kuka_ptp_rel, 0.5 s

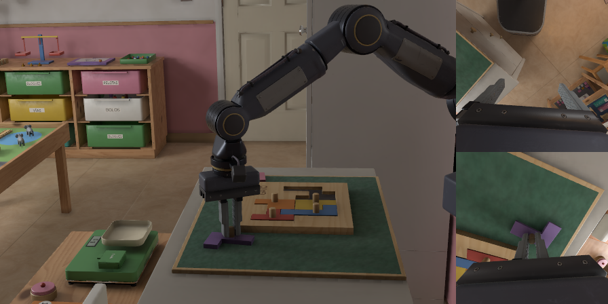R joints 6 57 -19 58 -3 61 92, 608 -362 35, 0 0 -100, 96 -28 0, 12. L joints -22 17 0 95 -19 77 27, 423 138 270, 0 0 -100, 0 100 0, 110. Torso joints 497. Base. Camera 1274 641 557, -53 -80 -29, -83 56 -3

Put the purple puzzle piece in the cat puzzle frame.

R: PTP_REL {A1 -0.31, A2 -4.11, A3 1.88, A4 1.05, A5 -2.45, A6 3.12, A7 -2.41}
R: GRIP(0.4)
L: PTP_REL {A1 -0.02, A2 -0.04, A3 0.01, A4 -0.02, A5 0.00, A6 0.06, A7 0.01}
